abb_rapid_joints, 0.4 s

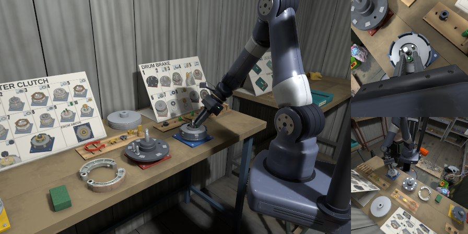R joints 40 30 112 59 45 58, 433 -137 75, 50 36 -79, 59 -81 0, 20. Torso joints 499. Base. Camera 118 814 517, 37 -84 -39, -91 -41 1
MoveAbsJ [39.8,30.3,111.8,58.8,44.6,58.4], vmax, fine, tool0;
g_MoveTo 19.8;
Set_torso [498.8];
Set_base [0.0,0.0,0.0];

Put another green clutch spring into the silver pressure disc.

MoveAbsJ [39.9,27.4,110.7,55.8,46.5,63.2], vmax, fine, tool0;
g_MoveTo 22.8;
